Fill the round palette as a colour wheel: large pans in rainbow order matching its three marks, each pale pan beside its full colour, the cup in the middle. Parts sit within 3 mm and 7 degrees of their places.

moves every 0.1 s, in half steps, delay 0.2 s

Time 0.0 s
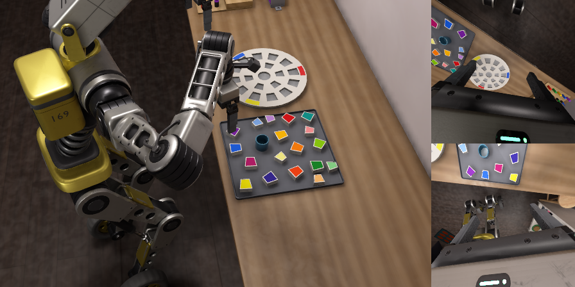C552 R496726450500600500548500412110e476682381 L481720540500600500452500588110e425678585

hold
B500500497
B501500491
B502500482
B502500472
L502500499 B503500463
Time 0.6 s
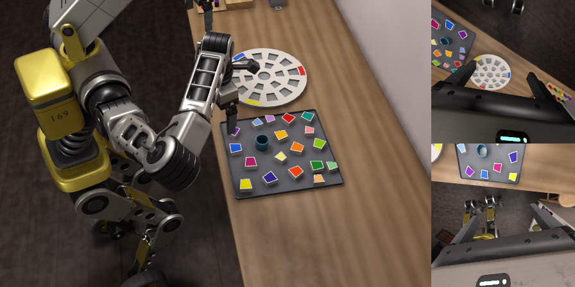C552 R496725447500600500546500411110e473682379 L483720538500600500454500589110e429678584

R499500498 B504500455
B504500448
B505500442
R499500498 L499500498 B505499436
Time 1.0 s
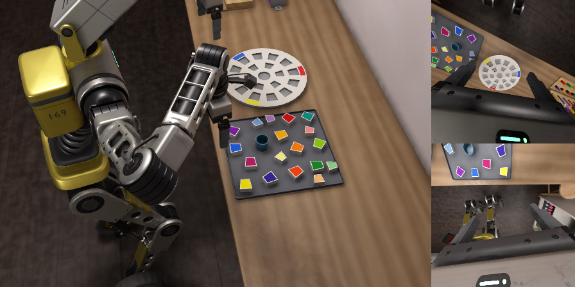C552 R492726435500600500533500406110e460682371 L491720527500600500467500594110e444678580

B506499430
B506500426
B506500424
L500500500 B507499422
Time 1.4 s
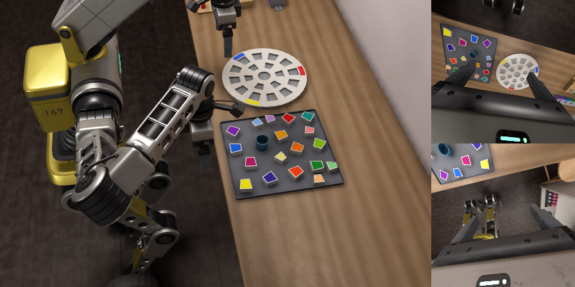C552 R482726417500600500512500401110e438683361 L502720507500600500488500599110e467678569

R499500498 B507499421
B506500421
B506500422
B506500425
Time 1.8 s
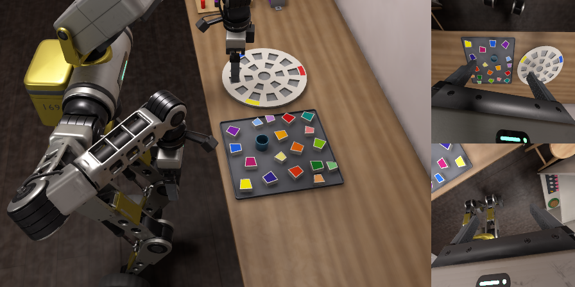C552 R468726400500600500488500401110e411683356 L508720482500600500512500599110e489678551

B506499429
B506499433
B505500439
B504500445
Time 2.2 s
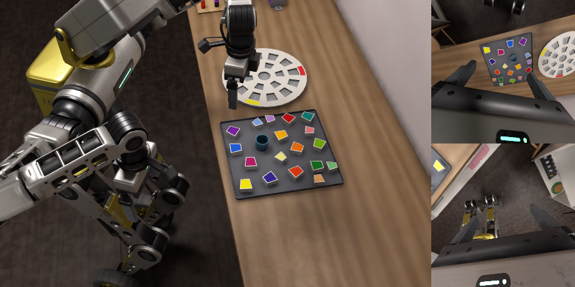C552 R451726388500600500466500406110e386683358 L508720459500600500534500594110e505678530

B504500452
B504500460
R503500500 L501500502 B503500469
B502500478
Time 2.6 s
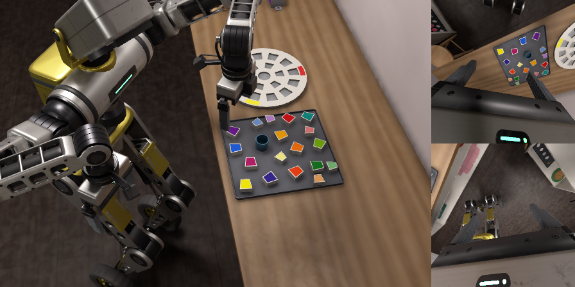C552 R438726382500600500452500412110e369683362 L506720444500600500548500588110e513678514

B501500486
L501500502
hold
hold
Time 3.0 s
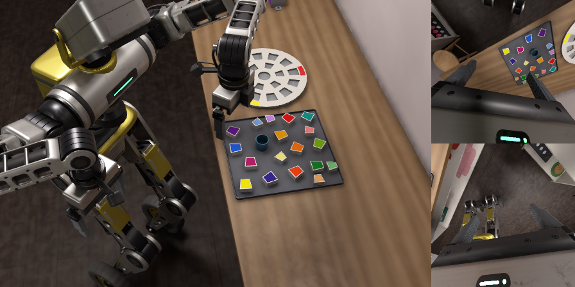C552 R434726381500600500448500415110e364682364 L504720439500600500552500586110e516678509

hold
L501500502500498500460
L508504511500492500460
L519510526500484500460
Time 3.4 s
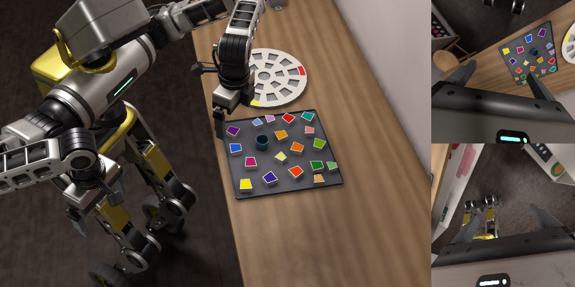C552 R434726381500600500448500414110e365682364 L505720440500600500551500586096e516678510

L531520545500474500471
L541532559500464500500
L549544569500458500500
L553556575500454500500e508528581
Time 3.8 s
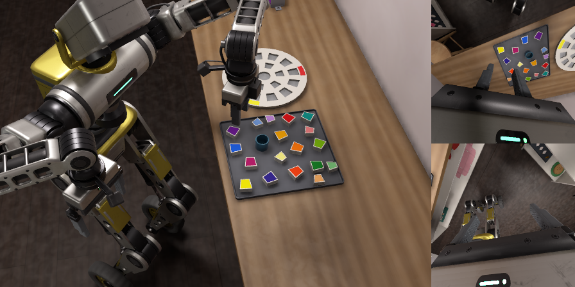C552 R434726381500600500448500414110e365682364 L511724449500600500534500594041e518681520

L556566578500452500500e502530583
L554570579500452500500
L554576579500452500500
L556582578500450500500
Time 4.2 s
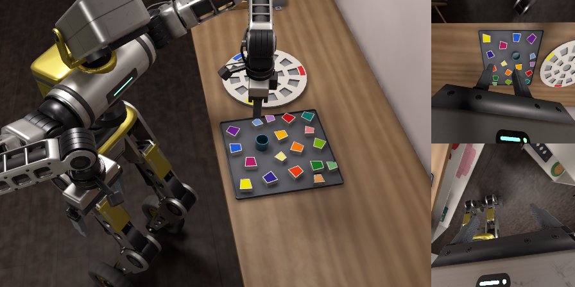C552 R434726381500600500448500414110e365682364 L523738466500600499498501600041e519688538

L556586578502450499500
L554588579502452499500
L554592579500452500500
L554596577500452500500e482538546
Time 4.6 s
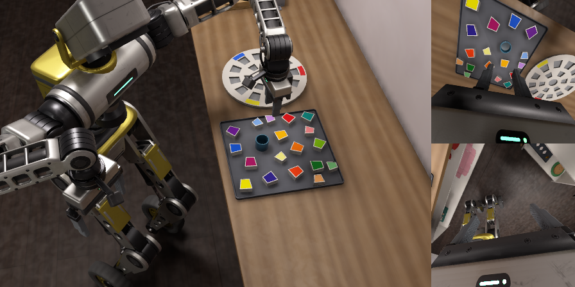C552 R434726381500600500448500414110e365682364 L535757484500600500461500592041e516699553

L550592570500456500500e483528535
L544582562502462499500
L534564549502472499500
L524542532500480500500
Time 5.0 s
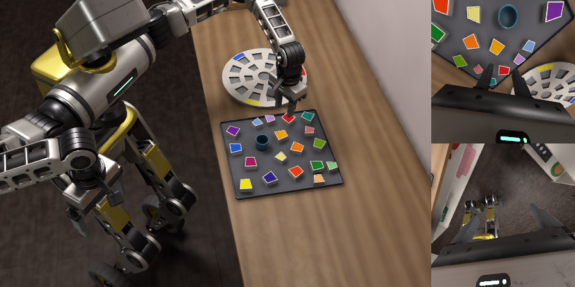C552 R434726381500600500448500414110e365682364 L546778499500600500432500573041e513707561

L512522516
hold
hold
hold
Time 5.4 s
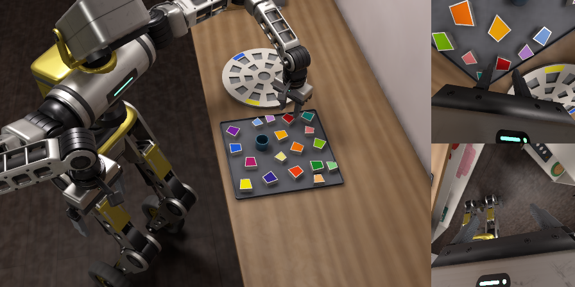C552 R434725381500600500448500414110e365682364 L550784504500600500426500567041e512709562

hold
L503498470500496500500
L508498447499494498500
L506500461
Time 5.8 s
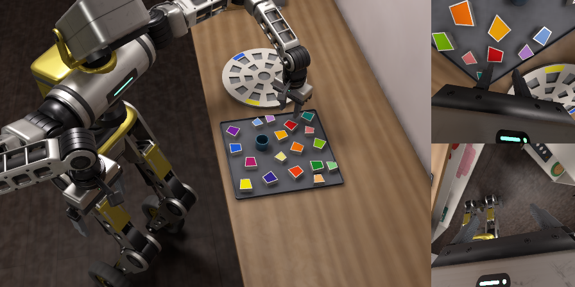C552 R434725381500600500448500414110e365682364 L550784502500600500425500566041e514709561

L502500489500498500500
L500500500
hold
L500504500
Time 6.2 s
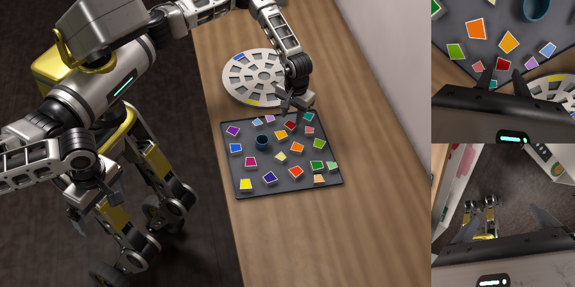C552 R434725381500600500448500414110e365682364 L551784497500600500424500565041e516708557

L500518500
L500534500
L500538500
L500532500
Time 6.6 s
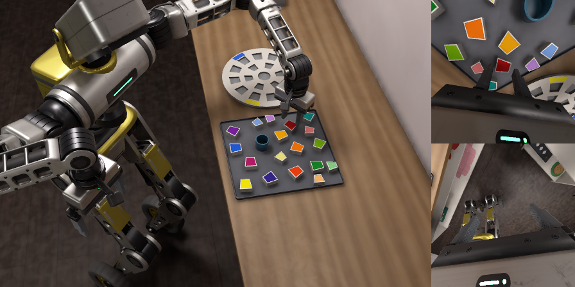C552 R434726381500600500448500414110e365682364 L551788496500600500424500565041e517710556

L498518501
hold
L500500500
L500500500500500500489
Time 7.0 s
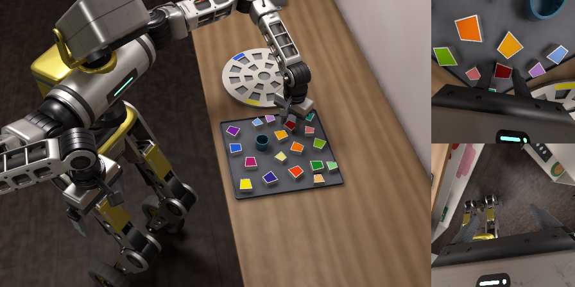C552 R434726381500600500448500414110e365682364 L550792497500600500424500565041e517711555

hold
hold
hold
L500478500500500500496
L500458503
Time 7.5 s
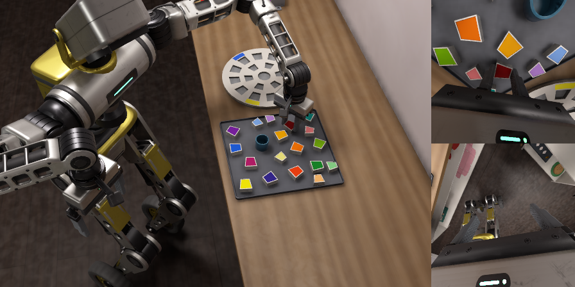C552 R434726381500600500448500414110e365682364 L550792496500600500424500565033e517711555

L502454519500492500500
L505460541500482500500
L511472569500472500500
L513484595500462500500
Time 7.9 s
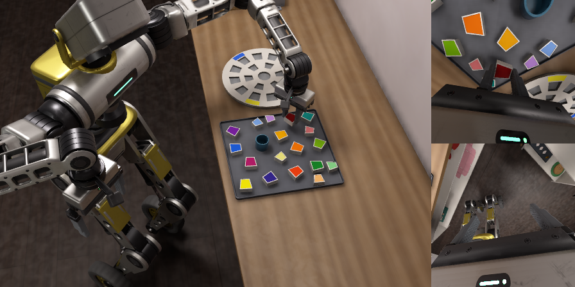C552 R434726381500600500448500414110e365682364 L551783501500600500420501559033e514709560

L516492615500454500500
L518496624501450502500
L518500628501448502500
L517504627502448499500
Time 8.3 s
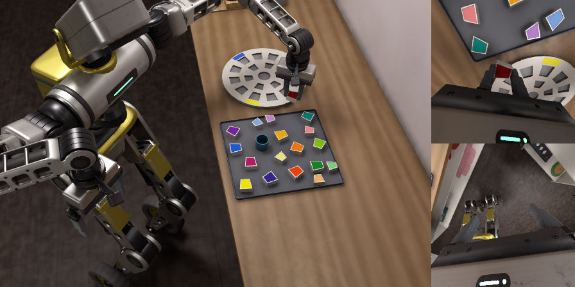C552 R434726381500600500448500414110e365682364 L554780525500600499404500530033e503712574

L516508618502452499500
L515510604501458502500
L511512579501468502500
L507510552502480499500
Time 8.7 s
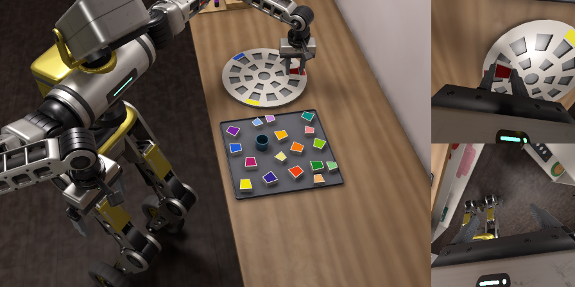C552 R434725381500600500448500414110e365682364 L558782551500600500400500493033e494715582

L505506526502490499500
hold
hold
hold
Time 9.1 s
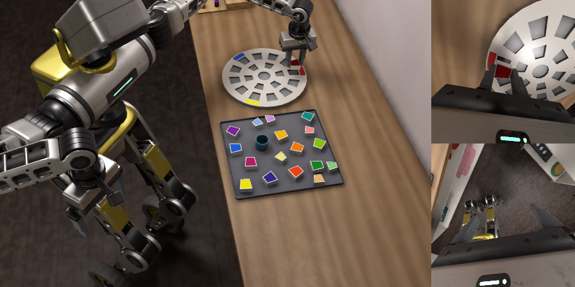C552 R434726381500600500448500414110e365682364 L559783559500600500401500483033e492715582

L499516498
L499532498
L500532500
L500524500
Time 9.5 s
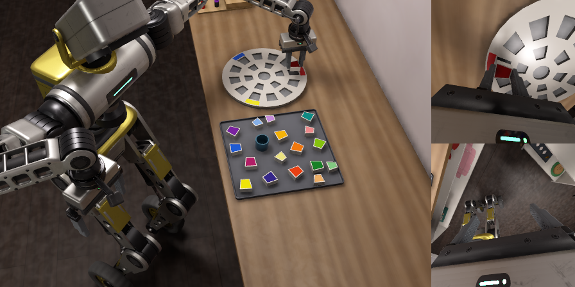C552 R434726381500600500448500414110e365682364 L559787558500600500401500483033e493715582

L500516500
L500510500500500500510
L500504500500500500508
hold
